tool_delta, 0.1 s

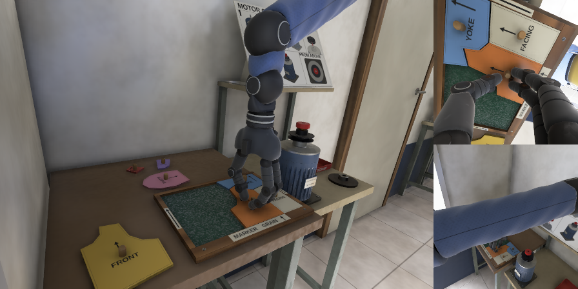R 103 302 507, 1 100 0, 73 -1 -68, 14, tips 0 -19 177, 15 18 178, -15 17 178. Camera 337, 2 32 95, 100 -6 0

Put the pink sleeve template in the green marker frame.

R500500493500500500503t500498500i500501500m500502500
